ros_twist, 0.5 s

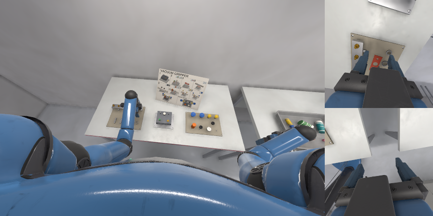R 336 -662 150, 0 0 -100, 0 -100 0, 94. L 502 248 106, 0 -1 -100, -100 -5 0, 58. Base. Head 6 59. Camera 97 6 894, 51 5 -86, 10 -99 0

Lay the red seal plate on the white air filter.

right_twist: {linear: {x: 0.000, y: 0.000, z: 0.000}, angular: {x: 0.00, y: 0.00, z: 0.00}}
right_gripper: {position: 0.094}
left_twist: {linear: {x: -0.018, y: 0.168, z: -0.040}, angular: {x: 0.00, y: -0.01, z: -0.24}}
left_gripper: {position: 0.058}
cmd_vel: {linear: {x: 0.000, y: 0.000}, angular: {z: 0.000}}
head: {pan: 0.00, tilt: 0.00}
